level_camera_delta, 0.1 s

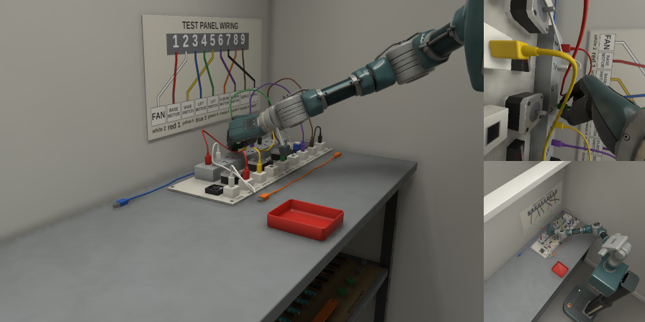R -14 334 1295, -23 64 73, -97 -10 -21, 0, tips 9 36 123, 16 56 125, 7 45 63, -10 43 56, -22 42 51. Base. Camera 399, 0 28 96, 100 -1 0

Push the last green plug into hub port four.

R502509502499500499501t508519494i504479491m500500500r500500500l500500500 B500500500
